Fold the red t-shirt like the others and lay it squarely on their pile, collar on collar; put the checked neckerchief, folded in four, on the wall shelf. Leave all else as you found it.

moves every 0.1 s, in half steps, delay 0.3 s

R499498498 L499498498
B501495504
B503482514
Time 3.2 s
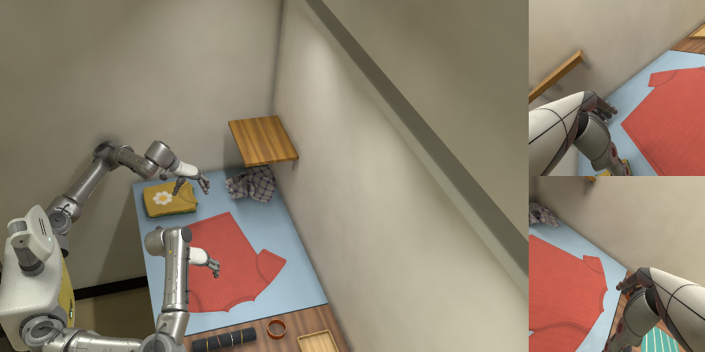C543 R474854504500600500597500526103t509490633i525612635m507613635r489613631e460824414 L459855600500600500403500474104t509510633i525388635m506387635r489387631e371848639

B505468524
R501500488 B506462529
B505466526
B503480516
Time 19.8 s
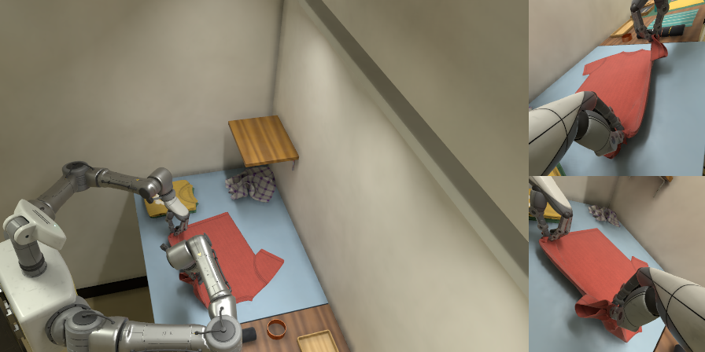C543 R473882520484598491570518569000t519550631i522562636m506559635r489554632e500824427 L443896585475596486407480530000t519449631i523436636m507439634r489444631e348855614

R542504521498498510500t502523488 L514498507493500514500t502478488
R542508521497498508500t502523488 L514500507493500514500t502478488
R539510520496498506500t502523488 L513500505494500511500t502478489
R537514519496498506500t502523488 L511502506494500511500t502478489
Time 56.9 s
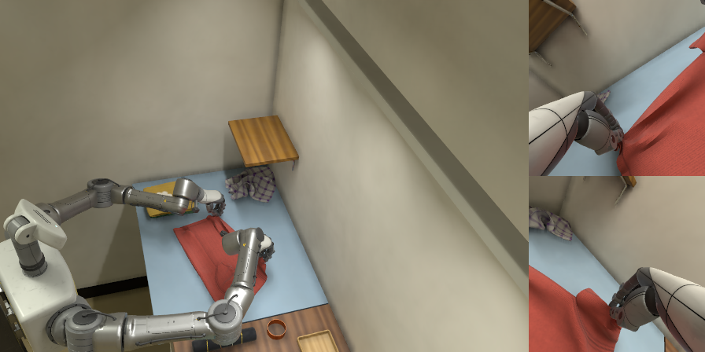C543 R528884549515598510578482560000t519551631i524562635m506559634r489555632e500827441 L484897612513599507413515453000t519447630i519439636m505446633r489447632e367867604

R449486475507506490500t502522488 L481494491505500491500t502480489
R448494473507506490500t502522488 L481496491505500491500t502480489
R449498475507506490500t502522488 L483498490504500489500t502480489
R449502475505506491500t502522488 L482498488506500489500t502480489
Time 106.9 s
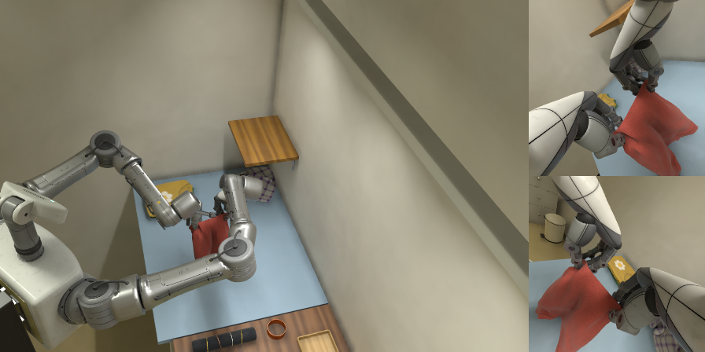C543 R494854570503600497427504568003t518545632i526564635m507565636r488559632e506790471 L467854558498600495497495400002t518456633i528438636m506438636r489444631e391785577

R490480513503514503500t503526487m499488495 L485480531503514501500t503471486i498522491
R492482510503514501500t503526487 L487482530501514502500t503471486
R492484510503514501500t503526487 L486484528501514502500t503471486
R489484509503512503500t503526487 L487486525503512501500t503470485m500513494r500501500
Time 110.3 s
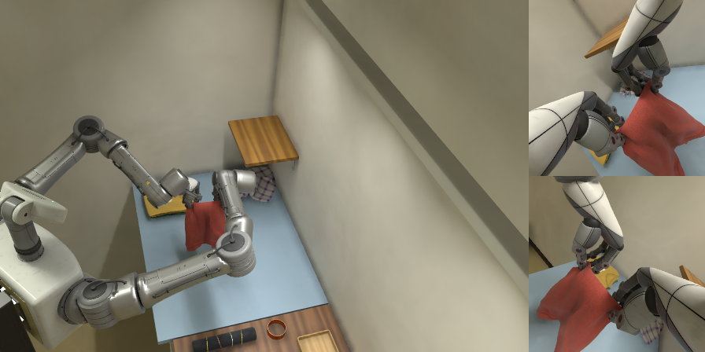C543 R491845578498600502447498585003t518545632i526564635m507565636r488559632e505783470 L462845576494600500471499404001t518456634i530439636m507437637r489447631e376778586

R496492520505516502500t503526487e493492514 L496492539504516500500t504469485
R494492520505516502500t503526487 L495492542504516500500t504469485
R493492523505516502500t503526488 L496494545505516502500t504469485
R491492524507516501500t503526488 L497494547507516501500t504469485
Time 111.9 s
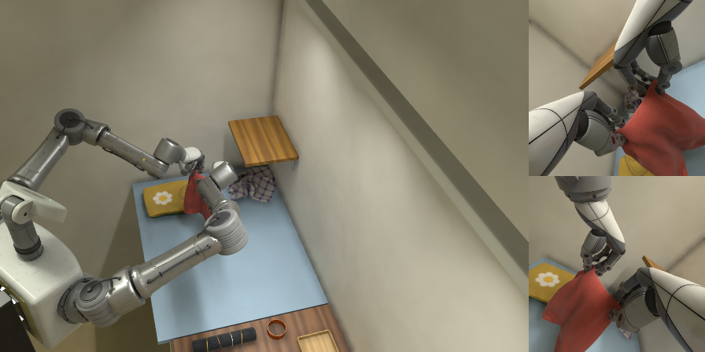C543 R484841601499598520495480598002t518546632i526564636m507565636r488558632e497774481 L461841618496598520428512431000t518456634i529440636m507438637r489448631e355781597

R479500527508516499500t503527487 L494498544507516497500t504468484
R479498527509516496500t503527487 L493498543506516495500t504468484
R479498527509514496500t503527486i496479491 L491500543506514495500t504468484
R481500526507514497500t503527486 L493500543508514494500t504468484
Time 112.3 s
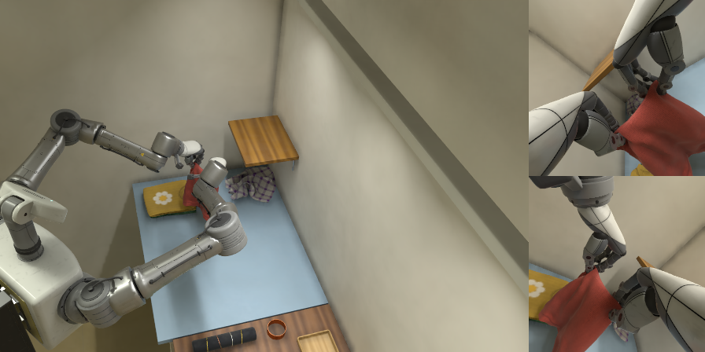C543 R481841607502597524505476597002t518546632i526565636m508565637r488557632e497779484 L461841627500597525422516440000t518456634i518438636m506441636r489448631e351783599

R481500526506514495500t503527486 L494498540507512492500t504468484
R480500524508514494500t503527486 L493500538506512493500t504468484
R482500523507512492500t503527486 L494500536506512493500t504468484e489516505
R482500523506512493500t503527486 L496500535507512492500t504468484e491514504
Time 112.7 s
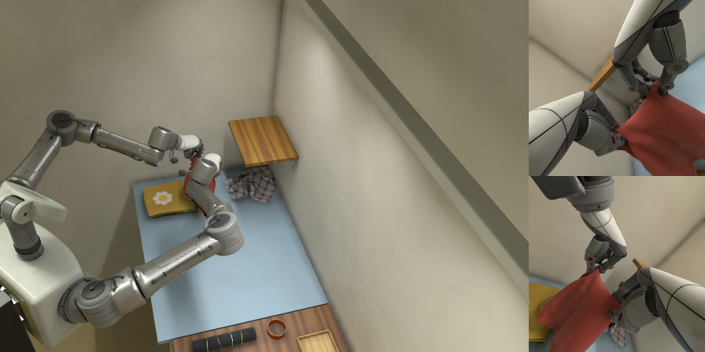C543 R478841614507595529515470594002t518546632i527565636m508565637r488557632e496785489 L460841636506595529416521450000t518456634i518438636m506441636r489448631e347785601

R482500523506512493500t503527486 L493500534507510490500t504468484
R483502521506512493500t503527486e475514533 L492502532505510491500t504468484
R485502520506510493500t503527486 L494502531505510491500t504468484
R485500520505508491500t503526486 L497502528505508491500t504468484
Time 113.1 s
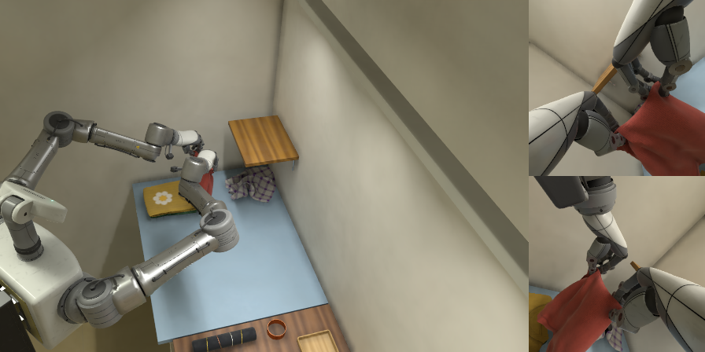C543 R474841620515593532522465591002t518546632i527565636m508565637r488557632e492790496 L459841644514593533413527459000t518456634i518438636m506441636r489448631e343788602

R486502517503508492500t503526486 L496500526503508492500t504468484
R485502515504508494500t503526486 L495500524503508492500t504468484
R487500515504508494500t503526487 L494500520503506492500t504468484
R488500512504508494500t503526487 L493502518504506494500t504468484
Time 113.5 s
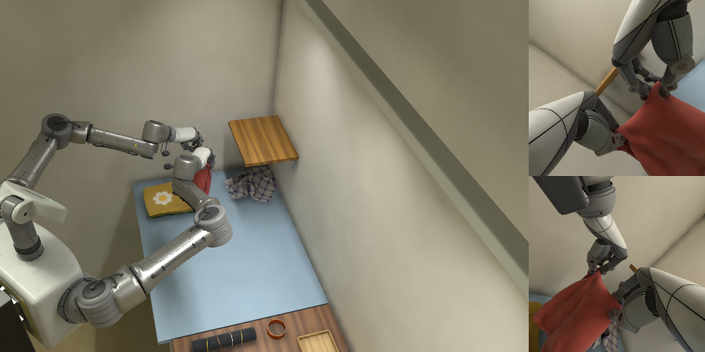C543 R470842626523591535527460588002t518547632i527565636m508565637r488557632e486793504 L459842652523591534412534467000t518456634i518438636m506441636r489448631e340792603

R490500511502506495500t503526487 L495500518504506494500t504468484
R493502508502504495500t503526487 L498500514502504495500t504468484
R496500502t503526487 Lt504468484
Rt503526487 Lt504469484
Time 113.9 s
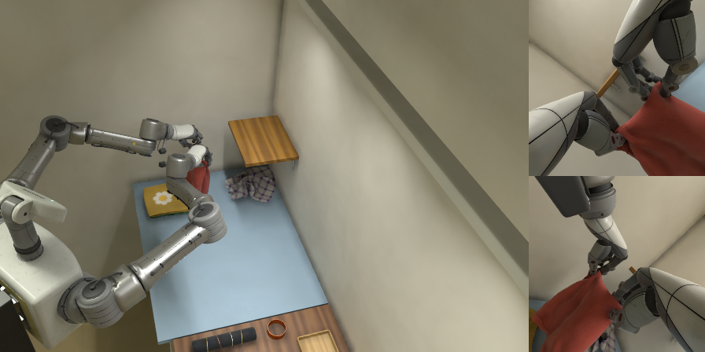C543 R468842630528589536530457585002t518547632i527565636m508565637r488557632e482795508 L458842656528589535412539473000t518455634i518437637m506441636r489448631e337795604

Rt503526487 L500498496t504469484
Rt503526487 Lt504469484
Rt503526487 Lt504469484
Rt503526487 Lt504469484
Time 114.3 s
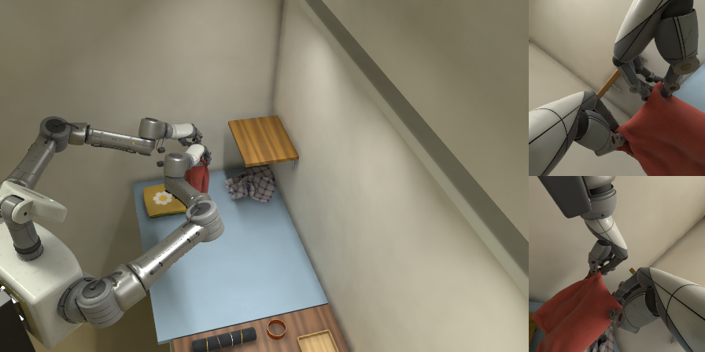C543 R467843631530588536530456584002t518547632i527565636m508565637r488557632e481796509 L458842657530589535412540474000t518455634i518437637m506441636r489448631e337796604

Rt503526487 Lt504469484
Rt503526487 Lt504469484
Rt503526487 Lt504469484
Rt503526487 Lt504469484
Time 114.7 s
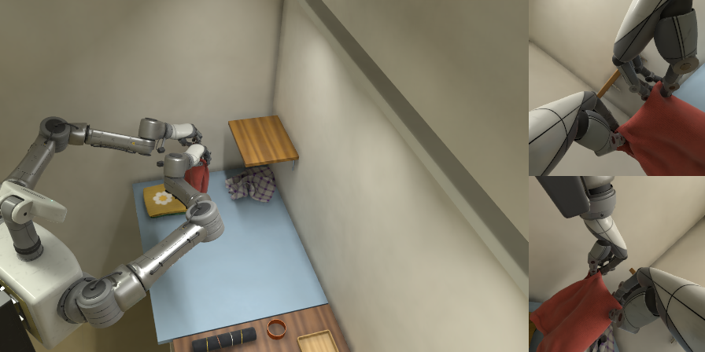C543 R467843631530588536530455584002t518547632i527565636m508565637r488557632e481796509 L458843658530589535412540474000t518455634i518437637m506441636r489448631e337796604

Rt503526487 Lt504469484
Rt503526487 Lt504469484
Rt503526487 Lt504469484
Rt503526487 Lt504469484
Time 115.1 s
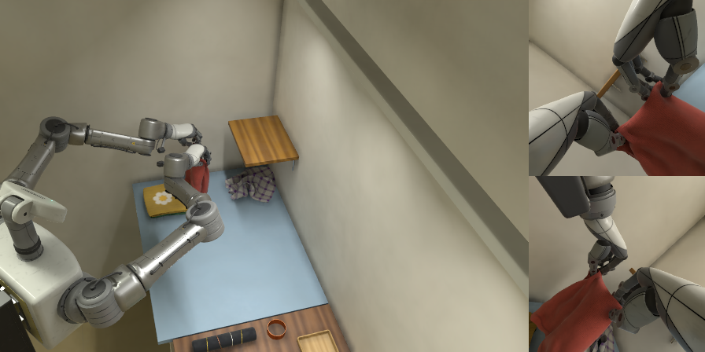C543 R467843631530588536530455584002t518547632i527565636m508565637r488557632e481796509 L458843658530589535412540474000t518455634i518437637m506441636r489448631e337796604

Rt503526487 Lt504469485
Rt503526487 Lt504469485
Rt503526487 Lt504469484
R502502495499500498500t503526487 L503500497501500497500t504469484
R503508497500500496500t503526487 L504506498502500495500t504469484
R505514498501500493500t503526487 L504514500501498493500t504469484
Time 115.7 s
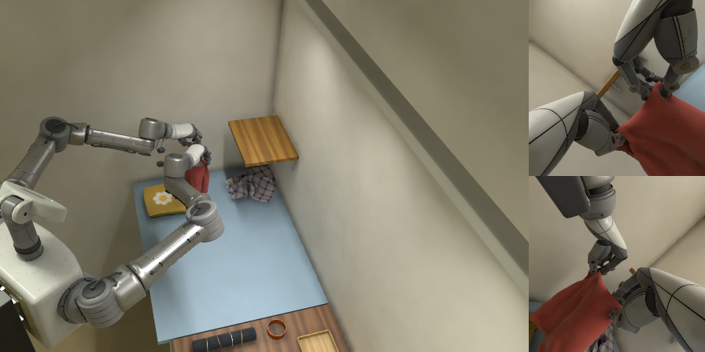C543 R467843631530588536530455584002t518547632i527565636m508565637r488557632e481796509 L458843658530589535412540474000t518455634i518437637m506441636r489448631e337796604

R505516498501500493500t503526487 L507516501501498493500t504469484
R505516498503500492500t503526487e493510508 L504518500503500492500t504469485
R505518498502500490500t503526487e493516508 L504518500504500489500t504469485
R503516497502500490500t503526487e493520508 L502518499502498490500t504469485
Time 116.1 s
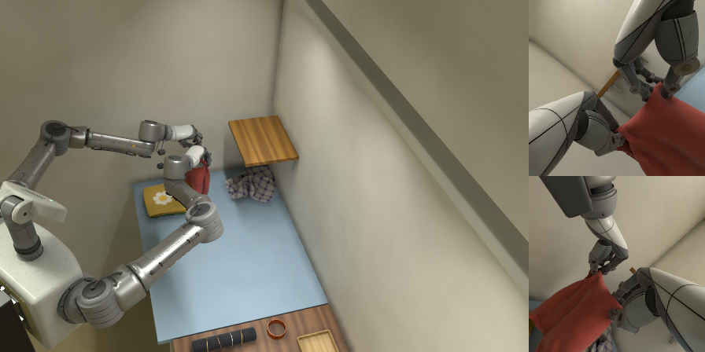C543 R468845631533587537529454584002t518547632i527565636m508565637r488557632e480797510 L458845658533587536414543474000t518455634i518437637m506441636r489448631e337800604

R503518497501500493500t503526487 L502518499503498492500t504469484
R503518497501500493500t503526487 L502516499503500492500t504469484
R502516495502500495500t503526487 L502516499501500493500t504469484
R502514495500500496500t503526487 L499514498t504469485
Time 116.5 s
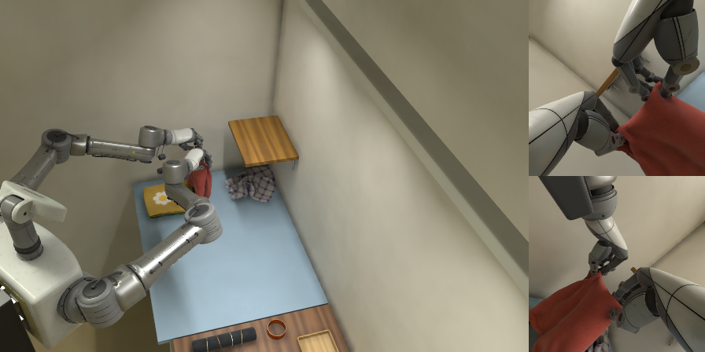C543 R468848632538584538526450583002t518547632i527565636m508565637r488557632e479800511 L459848658538584538416549475000t518455634i518437637m506441636r489448631e336810604

R499510494t503526487 L496510495501498497500t504469485
R491508491t503526487 L490506493t504469485
R484506488t503526487 L481506491t504469485
R474506485t503526487 L471504489t504469484
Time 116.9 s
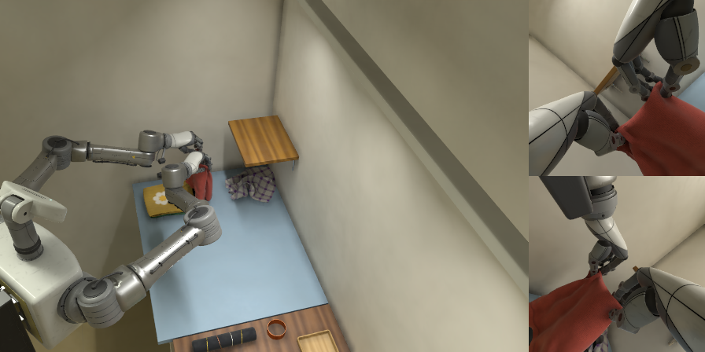C543 R469852632541582539524449582002t518547632i527565636m508565637r488557632e479803511 L459852659541583539418552476000t518455634i518437637m506441636r489448631e335817604

R464504483t503526487 L463504486t504469484
R459504481t503526487e491504509 L460502485t504469485
R459504481t503526487e489502509 L459504486t504469485
R461504482t503526487e489506509 L460504485t504469485
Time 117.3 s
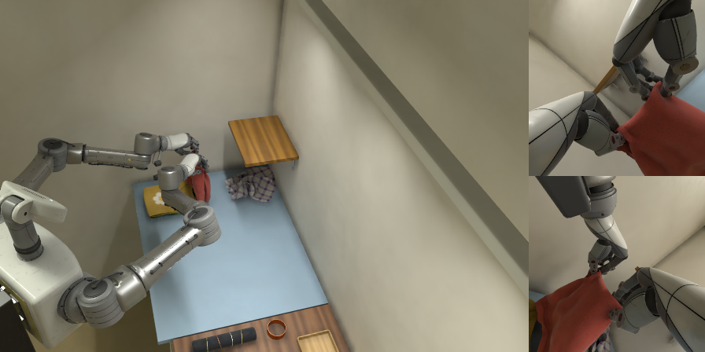C543 R463854630541582539524449582002t518547632i527565636m508565637r488557632e478804512 L454854657541582539418552476000t518455634i518437637m506441636r489448631e328820604

R464506483t503526487e489508509 L463506486t504469485
R469508485t503526487e489508509 L468508488t504469484
R469508485t503526487e489508509 L471510489t504469484
R470508487t503526487e488508508 L471508489t504469484
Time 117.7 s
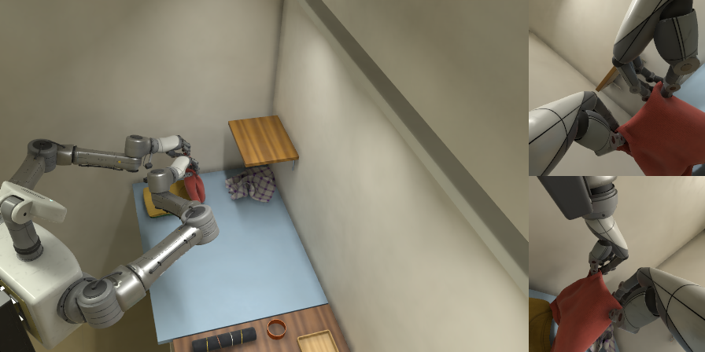C543 R456855627541582539524449582002t518547632i527565636m508565637r488557632e476804513 L446855654541582539418553476000t518455634i518437637m506441636r489448631e321822604

R472510486501500502500t503526487e490510507 L471510489498500501500t504469485
R475512487t503526487 L474510490t504469485
R476512486t503526487 L474512490t504469485
R477512488499498503500t503526487 L476514491499500503500t504469485
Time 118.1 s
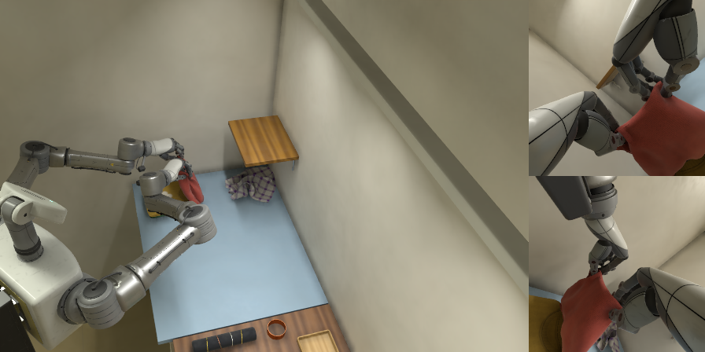C543 R448858625541582539525449582002t518547632i527565636m508565637r488557632e474806515 L439858652541582539418552476000t518455634i518437637m506441636r489448631e313824603

R478510490t503526487 L479512492t504469484
R480510489t503526487 L481510491499498503500t504469484
R482510488498500501500t503526487 L481510491t504469484
R483510490499500503500t503526487 L483510492t504469485
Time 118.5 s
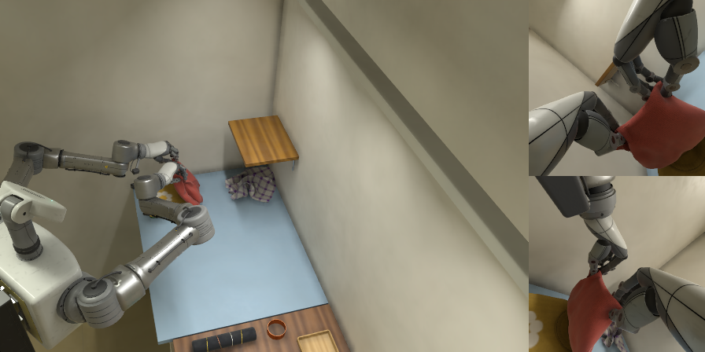C543 R443861623540583539525449583002t518547632i527565636m508565637r488557632e473808516 L434861650540583538417551476000t518455634i518437637m506441636r489448631e308824602

R485510491t503526487 L484510494t504469485
R490506492t503526487 L489506496t504469485
Rt503526487 Lt504469484
Rt503526487 Lt504469484
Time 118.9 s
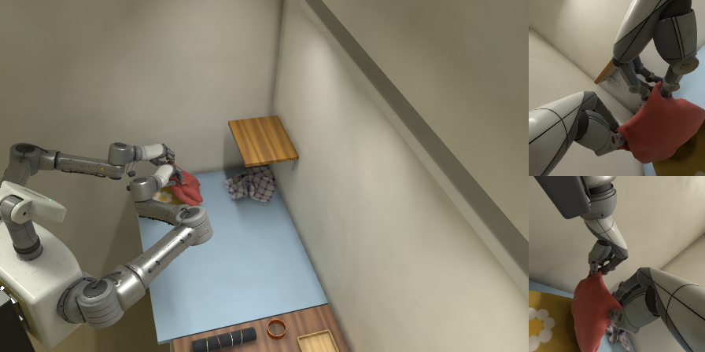C543 R440863622539584538525450583002t518547632i527565636m508565637r488557632e472810516 L430863649539584538417550475000t518455634i518437637m506441636r489448631e305825601

Rt503526487 L499496498t504469484
Rt503526487 Lt504469485
Rt503526487 Lt504469485
Rt503526487 Lt504469485
Rt503526487 Lt504469484
Rt503526487 Lt504469484
Rt503526487 Lt504469484
Rt503526487 Lt504469485
